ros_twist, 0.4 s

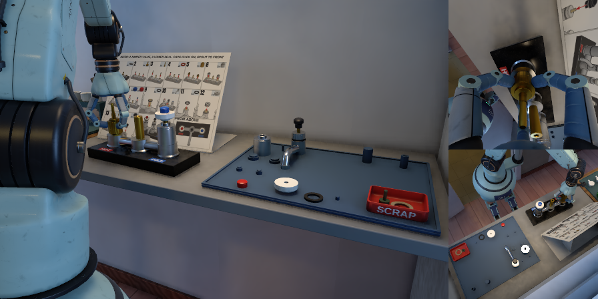R 360 281 82, 0 0 -100, 68 -73 0, 31, tips 0 -24 132, 20 12 132, -21 12 132. Base. Camera -257 -404 308, 83 46 -32, 48 -88 -2

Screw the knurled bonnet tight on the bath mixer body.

twist: {linear: {x: 0.000, y: -0.001, z: -0.001}, angular: {x: 0.00, y: 0.00, z: -2.01}}
gripper: {position: 0.016}
thumb: {thumb_x: 0.000, thumb_y: 0.000, thumb_z: 0.000}
index: {index_x: 0.000, index_y: 0.000, index_z: 0.000}
middle: {middle_x: 0.000, middle_y: 0.000, middle_z: 0.000}
cmd_vel: {linear: {x: 0.000, y: 0.000}, angular: {z: 0.000}}
